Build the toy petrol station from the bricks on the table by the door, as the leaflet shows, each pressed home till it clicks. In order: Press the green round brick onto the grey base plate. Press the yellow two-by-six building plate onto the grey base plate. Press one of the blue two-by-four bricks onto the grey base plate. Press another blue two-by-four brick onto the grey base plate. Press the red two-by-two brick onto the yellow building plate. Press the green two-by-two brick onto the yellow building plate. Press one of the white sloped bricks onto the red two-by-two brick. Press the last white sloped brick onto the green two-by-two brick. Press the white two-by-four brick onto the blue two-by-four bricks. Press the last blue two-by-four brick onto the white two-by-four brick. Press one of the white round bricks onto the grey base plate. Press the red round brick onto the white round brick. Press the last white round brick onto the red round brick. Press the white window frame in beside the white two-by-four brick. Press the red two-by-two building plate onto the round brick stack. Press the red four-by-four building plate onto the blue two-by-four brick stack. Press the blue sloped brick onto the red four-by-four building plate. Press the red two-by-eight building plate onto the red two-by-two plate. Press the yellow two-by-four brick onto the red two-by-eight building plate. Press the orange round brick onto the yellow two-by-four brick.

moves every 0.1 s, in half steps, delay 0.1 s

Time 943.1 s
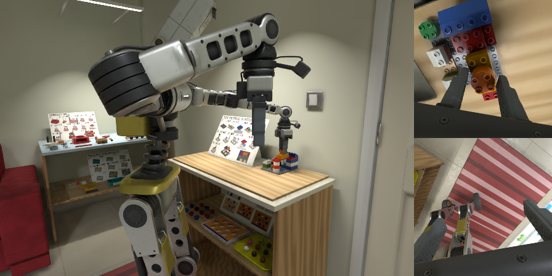C512 R531531380500600500487500401110e474502344 L601587572499600500512500401041e531515575

L500496500
L500482500
L498462500
L492440497
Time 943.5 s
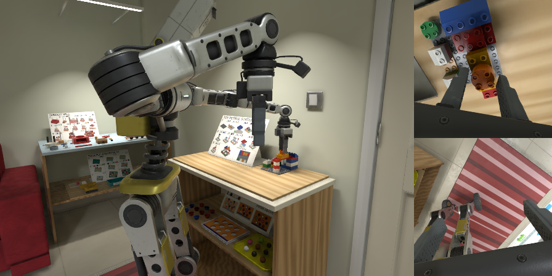C512 R531531380500600500487500401110e474502344 L601583572499600500512500401041e531514577

L479428492e479462527
L456430483
L433444476500500502530
L420464473
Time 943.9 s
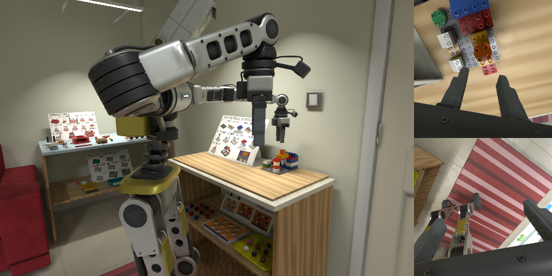C512 R530531380500600500487500401110e474502344 L592569569499600500512500401046e522507585

L420482471
L437494475
L456498483
L477500491
